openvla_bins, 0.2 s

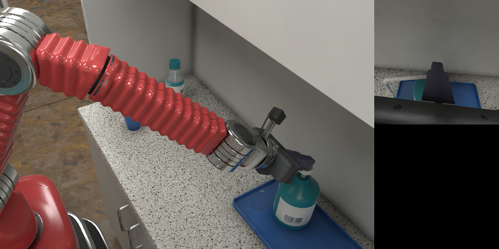R 284 88 863, 74 18 65, 44 59 -67, 0. Camera 857, 0 -75 -66

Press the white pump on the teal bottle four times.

128 132 131 128 128 128 0
